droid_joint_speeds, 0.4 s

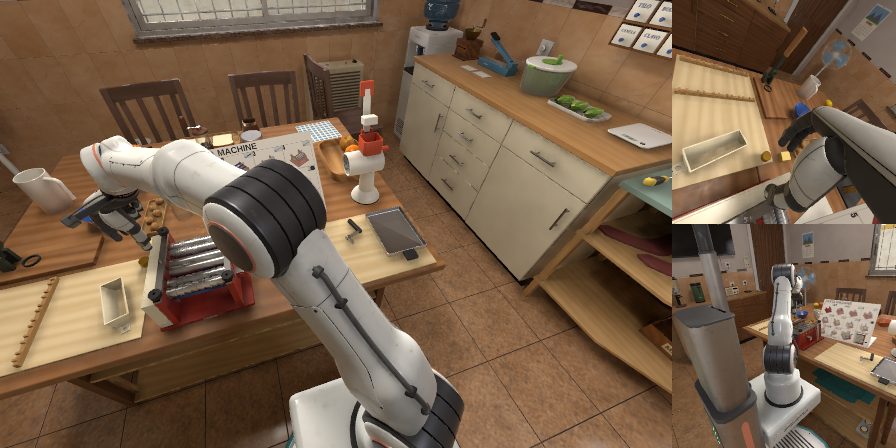R joints -38 33 75 -3 42 -25, 634 499 179, 1 -1 -100, 68 73 0, 74, tips 21 19 177, 33 114 178, 9 115 178, -14 57 93, -30 55 85. Torso joints 417. Base. Head -18 46. Camera 19 134 725, 66 -21 -72, -30 -95 0

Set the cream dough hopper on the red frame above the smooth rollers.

[0.00, 0.15, -0.24, 0.44, 0.34, -1.06, 0.57, 0.000, 0.015, -0.001, 0.000, -0.011, 0.000, 0.000, -0.014, -0.001, 0.000, 0.001, -0.004, 0.000, 0.000, 0.000, 0.000, 0.000, 0.000, 0.000, 0.00, 0.00]
